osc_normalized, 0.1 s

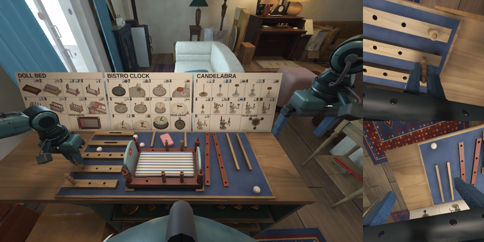R 401 -331 265, 0 -1 -100, 2 100 -1, 110. L 424 395 88, 1 0 -100, 0 100 0, 13. Base. Head 0 41. Camera 114 0 559, 75 0 -66, 0 -100 0

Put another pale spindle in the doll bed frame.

[0.000, 0.000, 0.000, 0.000, 0.000, 0.000, -1.00, 0.018, -0.067, 0.116, 0.000, 0.000, 0.000, 1.00, 0.000, 0.000, 0.000, 0.000, 0.000]
